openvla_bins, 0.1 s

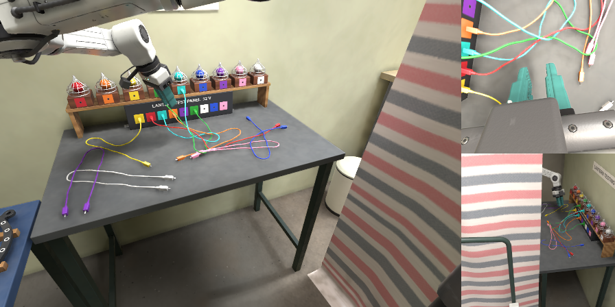R -208 -177 816, 25 60 76, 74 38 -55, 22. Base. Camera 1309, 1 -83 -56

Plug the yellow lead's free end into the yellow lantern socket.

123 136 123 128 147 142 59 128 128 128
